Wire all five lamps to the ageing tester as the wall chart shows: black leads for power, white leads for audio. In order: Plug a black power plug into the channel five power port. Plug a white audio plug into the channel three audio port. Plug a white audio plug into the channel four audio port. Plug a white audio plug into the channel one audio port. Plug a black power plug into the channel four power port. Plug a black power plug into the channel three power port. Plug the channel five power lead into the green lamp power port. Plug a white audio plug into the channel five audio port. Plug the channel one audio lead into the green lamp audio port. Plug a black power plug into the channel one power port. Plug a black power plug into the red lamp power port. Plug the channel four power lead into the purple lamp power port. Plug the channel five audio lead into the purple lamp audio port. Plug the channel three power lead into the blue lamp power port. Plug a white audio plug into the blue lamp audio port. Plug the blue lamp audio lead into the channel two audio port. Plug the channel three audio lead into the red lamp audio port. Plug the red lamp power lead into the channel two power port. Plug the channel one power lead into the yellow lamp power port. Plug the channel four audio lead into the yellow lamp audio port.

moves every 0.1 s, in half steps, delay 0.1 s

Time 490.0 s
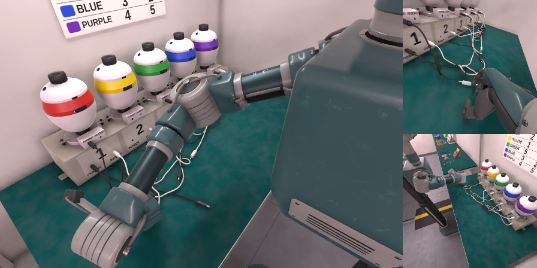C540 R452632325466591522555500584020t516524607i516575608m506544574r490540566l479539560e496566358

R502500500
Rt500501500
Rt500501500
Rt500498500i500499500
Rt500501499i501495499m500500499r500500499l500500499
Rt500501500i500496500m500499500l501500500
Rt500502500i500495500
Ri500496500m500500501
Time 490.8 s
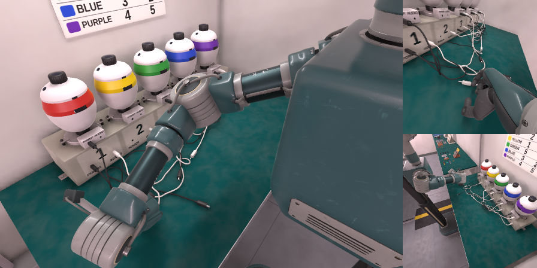C540 R452632326466591522555500584016t517526606i517571607m506544574r490540566l479539559e496566358

Rt500501499m500501500
Rt500506497i501493497m500500497r500500498l500500498
R502498502t500499500i500499500m501500500r499500500l499500500
R507494515502494502500t500501500i500498500m501500500
R511488531502486504500t500498502i500501502m500500502r500500501l500500501e510490541
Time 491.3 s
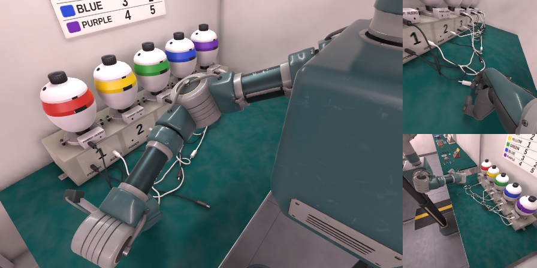C540 R452632326466591522555500584009t517530605i518565606m506543572r490540565l479539558e496566358

R514492543505476508500t500501500i500498500m499500500e522498558
R516500543505472510500t500499501i500500501m499500501e528508560
R513512531503478508500t500499500e526516544
R508518517e518518522
R505516506e511516507
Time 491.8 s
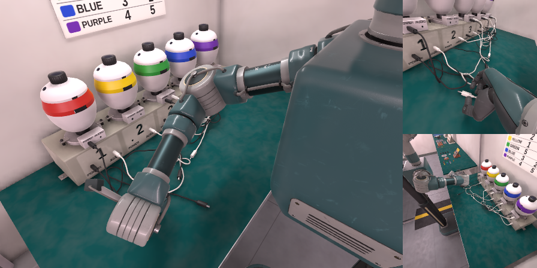C540 R455631334457588518539500592010t517529606i518565608m506543574r490540566l479539559e500566370

R502508500502500500500
hold
hold
hold
hold
R498502498498500500500e506510503
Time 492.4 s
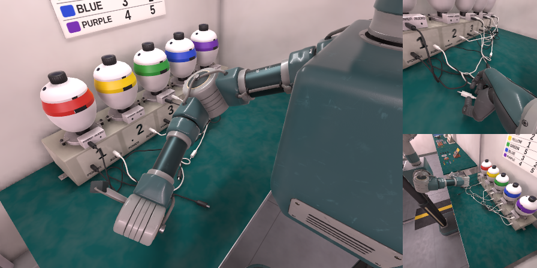C540 R455633335457588518538500592011t517528606i518565608m506543574r490540566l479539559e502568370

R498504498e508516503
R500510500e508518499
R500510500e506514497
R500512498e506514497
R502512498e506514497
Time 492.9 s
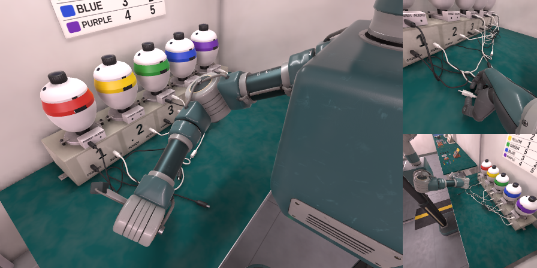C540 R454635335457589518538500592011t517528606i518565608m506543574r490540566l479539559e503571370

R502512498e506512499
R502512500e506512499
R502512498e508514497
R500510498e508514499
R502500500e498498500
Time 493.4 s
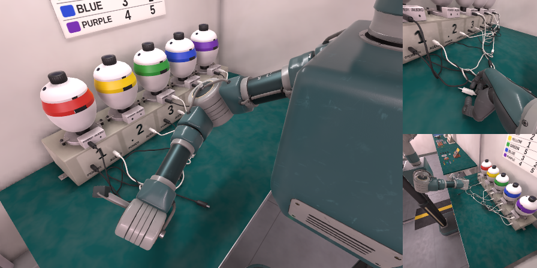C540 R454638335457588518539500592011t517528606i518565608m506543574r490540566l479539559e505575370

hold
R500498498
Ri499501500
R500500498
hold
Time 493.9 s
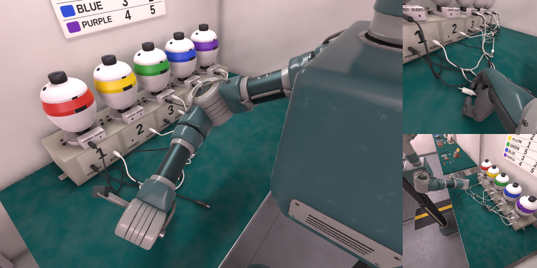C540 R454638335457589518539500592011t517528606i517566608m506543574r490540566l479539559e504574370

Rt500503500i500497500
Rt500505500i501495500
hold
Ri501495500
Ri500495500
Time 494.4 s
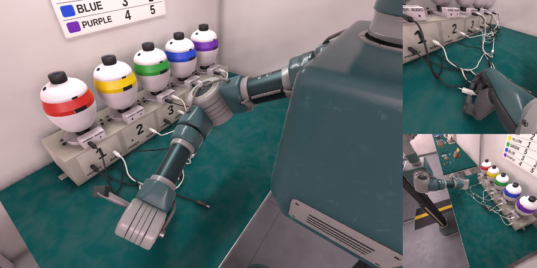C540 R455638335457589518539500592005t517533606i518562608m506543574r490540566l479539559e504574370

Rt500501500i500495500
Rt500502500i500494499
Rt500503500i500497499
Rt500501499
Rt501506497i502493496m500500498r500501498l500500498
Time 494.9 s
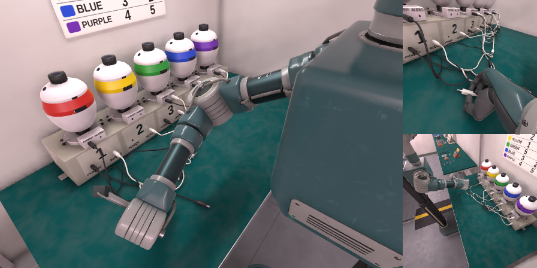C540 R454638335457589518538500592001t517534607i518557608m506543574r490540566l479539559e504574370

Rt501510495i502489494m500500497r500500497l501500497
Rt501508496i502491495m500500497r500500497
R502496498t501505498i501495498m500500497r500500497l501501497
R500486498m500500497r500500497e504502504
R500470498m500500497r500500497l500500498e497486508
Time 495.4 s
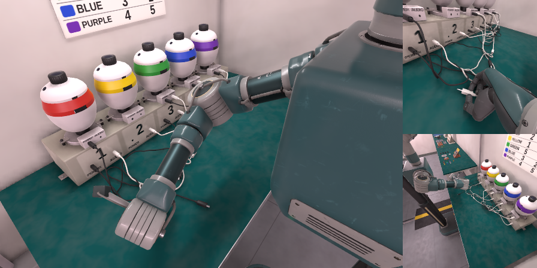C540 R455637335457589518538500592000t518534607i519556607m506543570r490540562l479540556e504574370

R502448500t500506497m500500497r500500497l500500498e483454512
R502436500e473430513
R500452500m500500497r500501498l500501498e481444510
R502480498t501507497i501493497m500500497l500501498
Rt501506497i501494497r499501498
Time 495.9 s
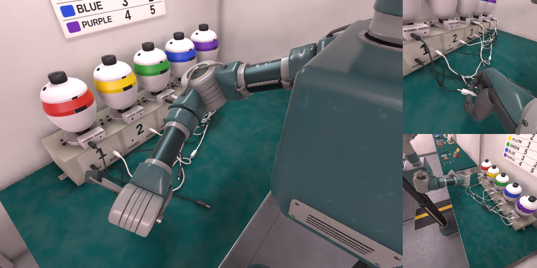C540 R454626335457588517538501592000t517534607i519556608m506543566r491541558l479540553e501565372

Rm500501498l500501499
Rr500501499
R498486502t501509495i501492495r500502500
R495460507t501512494i501489494e493462511
R482440526496506502500t501512493m500501500r500501499e498452526
R467436555486514503500t501513493e517462549
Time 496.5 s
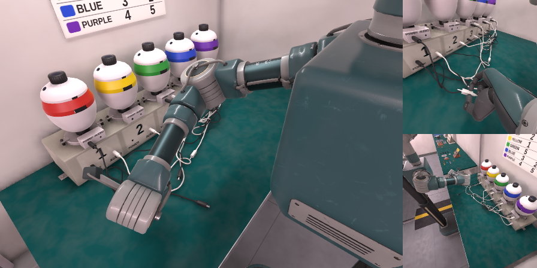C540 R454621336457588517538501592000t517534607i522555607m506544563r490543557l478541551e500559374

R455442581474526506500e528460564
R450448591467534509500e528440564
R448456587465538513500t504513492e527438556
R445466581465538515500t504516490i498488492e528462546
R443480574469534515500t504518489i499486491e523492530
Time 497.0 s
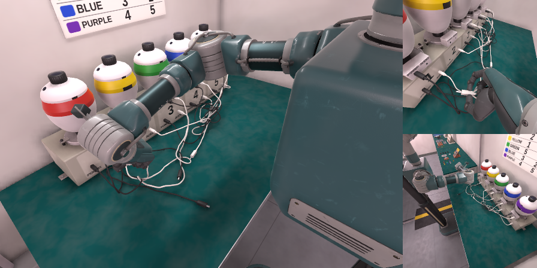C540 R443610354454589509557522579000t516534607i523554607m506545563r490543556l478542551e505549386

R443498562477526512500t504520487i500483489
R450508545487516509500t504522485i503481487
R459510532495508507500t504524483i505480485
R474504519t504525482i505479484
R489502507t504523484i505480486m500500499
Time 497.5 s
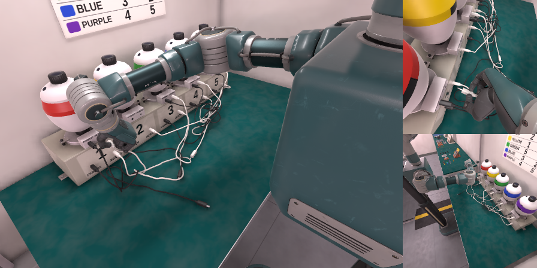C540 R430609368447585503568540561000t518535607i519555608m506545563r490543556l478542551e508548389

R498500498500500500500t503519488i504484489r499501499l500501499
Rt502515491i503487492m500501498r499501498
Rt501513493i503488493m500500499
Rr500500499
Rm500499501r500500501
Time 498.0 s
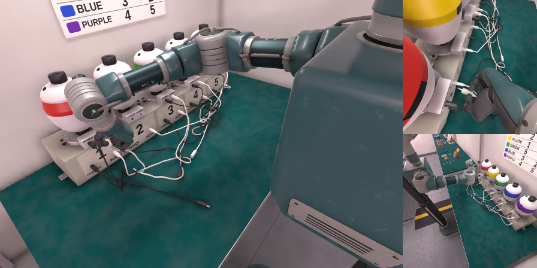C540 R428609370447585503568540561000t518535607i519555608m506546561r489544555l478542550e507549389

R500498500500498502500
R493498507500488500500
R487500513500478500500
R485500513500482500500
R489500509
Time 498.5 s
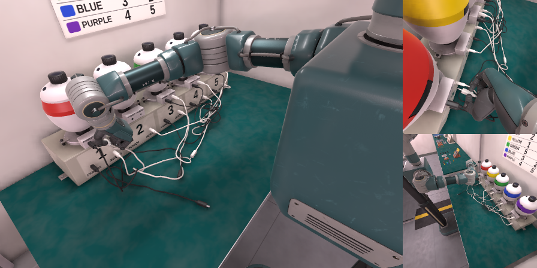C540 R427609371447585499564541566000t518535607i519555608m506545562r490544556l478543550e508548390

R490498505
R492498505
R494498503
hold
Rt502516491i503486491l500499501
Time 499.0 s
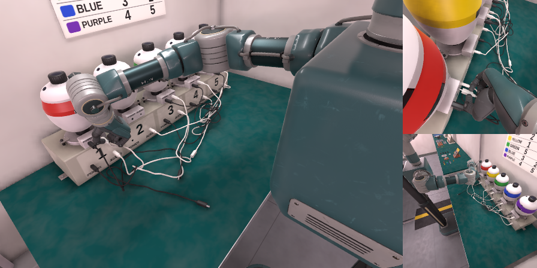C540 R424609373447585497561541568000t518535607i519555608m506545562r490544556l478543550e508548390

Rt502518489i504484490
Rt502521487i504482488
R496500502t503524484i505479485l501500500
R489500507t504526482i506477483
R483498510
R483498510i506477482
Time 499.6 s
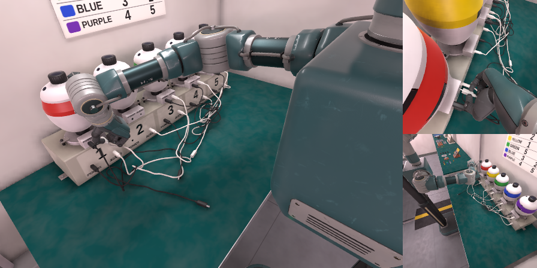C540 R424609373447585497561541568000t517535607i519555608m506545562r490544556l478542551e508548389

R485498509t504525482
hold
R487500509
hold
R489498507
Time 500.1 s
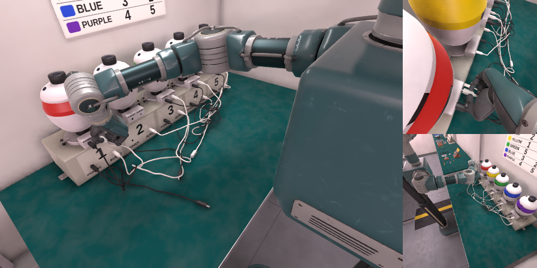C540 R423609374447585497561541567000t516536606i519556608m506545562r490544556l478542551e507548388

hold
hold
hold
R489498509
R491498509
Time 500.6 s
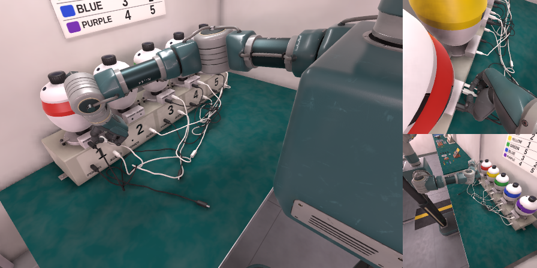C540 R422609375447585497561541567000t516536606i519556609m506545562r490544556l478542551e507548388

R493498509
R491498511
hold
hold
R489498509
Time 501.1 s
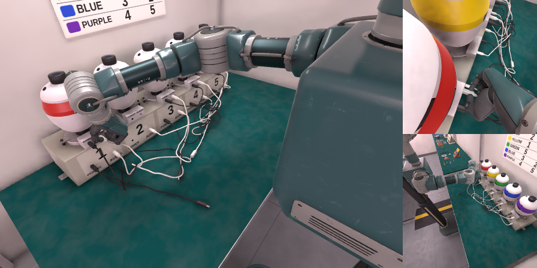C540 R422609375447585497561541568000t515536606i519556609m506545562r490544556l478542551e507548388

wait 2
R498498502t504519488i504481487
R506498497t501507497i501493497
R508500497t500499500i500501500
hold
R504500496t500499499i500502500
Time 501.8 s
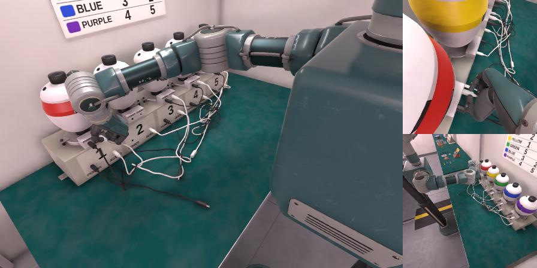C540 R422609375447584497561541567001t515534607i518556609m506545562r490544556l478542551e507547389

R506496495t500500499i500500499
R518478494t500497500i500503500
R535456491502504500500t500492500i498510499m500499505r500500503l500499501
R554446473504520500500t501492500i499509499m500498507r500498506l501498505
R568454451506538497500t502498500m500498508r501496505l500498504
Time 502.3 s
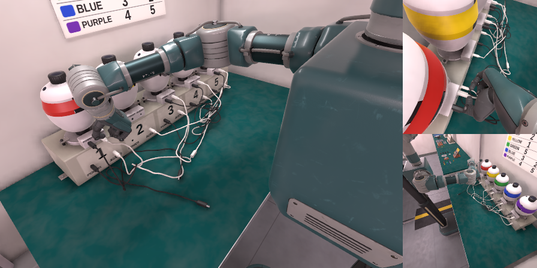C540 R427603374447585499563540567010t515528607i518563608m506544565r490543557l478541551e509545392

R571474441505556493500i500501500m500500506r500498505l501498504e482476482
R569490441507566493500m500501504r500501503l501499504e469458469
R565504448507572491500i500499500m500501503r500501503e464454461
R564512454507574489500r500500502l500500503
R558514458503576490500
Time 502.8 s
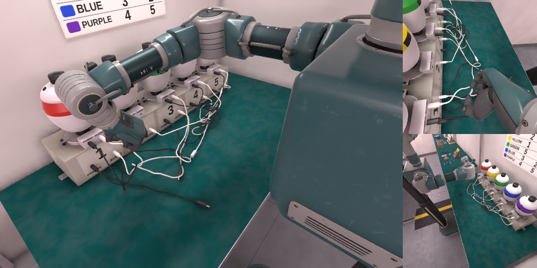C540 R444599363458586528589534529012t517528607i517566608m506543573r490541564l479539558e506538388

R557522461503576488500r500499501e481518474
R553520465501576488500e488522483
R551520467501576488500e495524492
R551524469499576490500e500518502
R548520473499576490500e511500513
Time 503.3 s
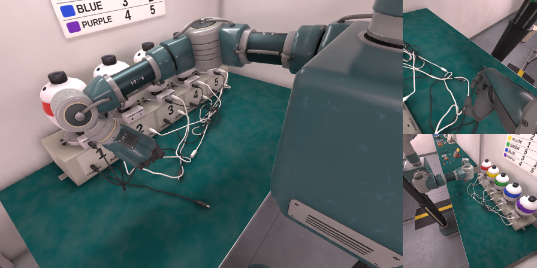C540 R459604355492588547592525469011t517528607i517566608m506543574r490540566l478539560e502542383

R548520473495576490500e520510524
R550524475493576491500
R550526475493576491500
R552526477493576491500
R554526475491576493500
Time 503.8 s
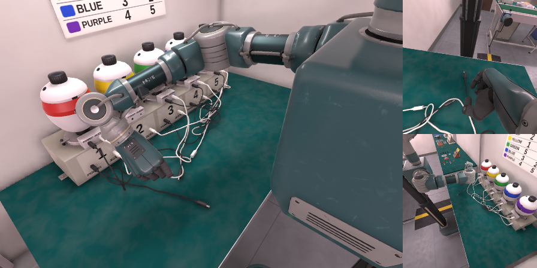C540 R474611348531589534550515414011t517528607i517566608m506543574r490540566l479539560e510548392

R556528477489574495500
R558532476490574497500
R560536476490574497500
R560542474488570497500
R556550477488566499500
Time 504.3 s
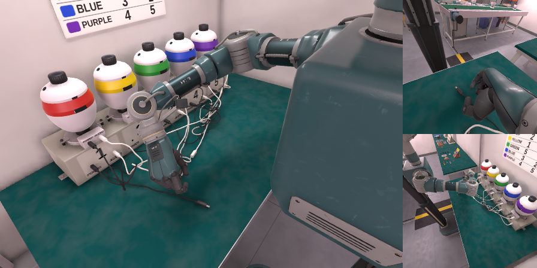C540 R487618342546589504495507400011t517528607i517566608m506543574r490540566l479539560e527555405

R543556482490556501500
R527558489494544501500
R512552495496526502500
R504544496498512502500
R500526498
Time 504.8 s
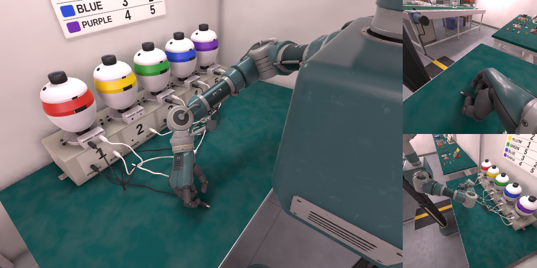C540 R495632338542589481458500409011t517528607i517566608m506543574r490540566l479539560e547564411

R500510498500502500500
hold
hold
hold
R497502494
R495508492
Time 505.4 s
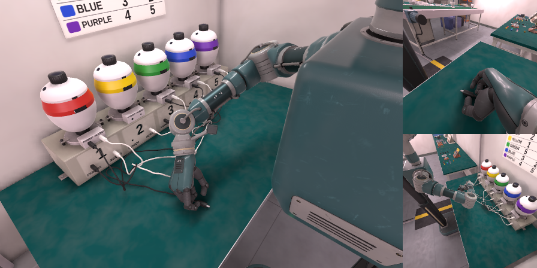C540 R495634338542589480457500410011t517528607i517566608m506543574r490540566l479539560e548565411

R495516494
R500524496t500503499i500497500
R502520498t500505499i500495500
R500512498
R498504498t500503500i500495500
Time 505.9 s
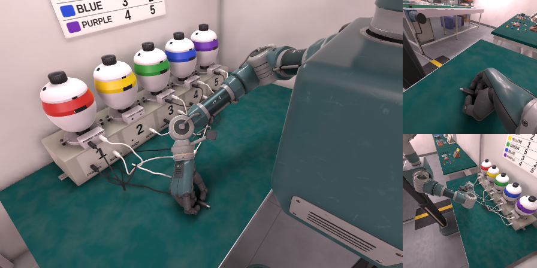C540 R494638337542588480457500410006t517532606i518563608m506543574r490540566l479539560e547567410

Ri501495500
Ri501495500
Rt500502500i501495500
Rt500500499i500499499
R502500498t500505497i500495497m500500498r500500498l500501498
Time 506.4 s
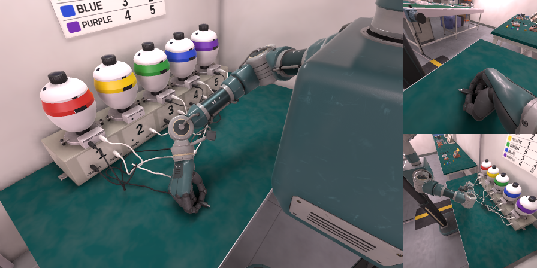C540 R494638337542589480457500410002t518533606i519557608m506544574r490540566l479539560e546567409

R502488498t501509495i502492494m500500497r500500497l501500497
R502470498t501509496i502491495m500500497r500500497l501501497
R500446498t500505499i501494498m500500497r500500497l501501497
R500436498t500504499i500495498m500500497r500500497
R500452498m500500497r500500497l500500498
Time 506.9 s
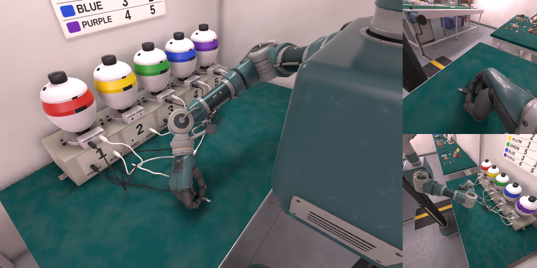C540 R494631337542589480457500410000t518535605i519557608m506544570r490540562l479540556e547565411

Rm500500497r500500497l500500498
Rm500500497l500500498
Rm500500497r500501497l500501498
hold
Rm500501498l500501499
R502494496t501505498i501494497r499501499l500501499
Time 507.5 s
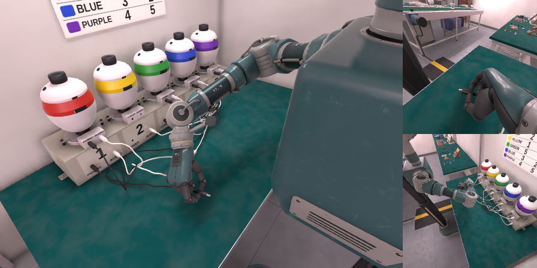C540 R494627338542589480457500410001t518535606i519557608m506544565r490541557l478541552e547562412

R500470498t501509496i501491495r499502500
R499446506500498500500t501510495i502490494r500502499
R488440525502478500500t501511495i502489494m500500499
R476452540502456498500t501512494i502487493
R458472548504436498500t502515492i503485491
